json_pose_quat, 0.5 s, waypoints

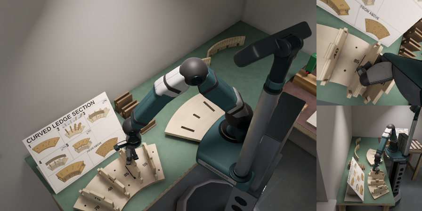R 347 340 93, -55 26 -79, 69 -38 -61, 0, tips 44 44 78, 19 35 74, 6 36 72. Base. Camera -184 860 1322, 41 -52 -75, -79 -61 0
{"arm": {"position": [0.347, 0.340, 0.093], "rotation": [0.268, -0.812, -0.486, 0.179], "gripper": 0.000, "thumb": [0.044, 0.044, 0.078], "index": [0.019, 0.035, 0.074], "middle": [0.006, 0.036, 0.072]}, "base": [0.000, 0.000, 0.000]}

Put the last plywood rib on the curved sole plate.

{"arm": {"position": [0.347, 0.342, 0.084], "rotation": [0.266, -0.813, -0.483, 0.187], "thumb": [0.040, 0.046, 0.077], "index": [0.020, 0.035, 0.073], "middle": [0.005, 0.036, 0.072]}}
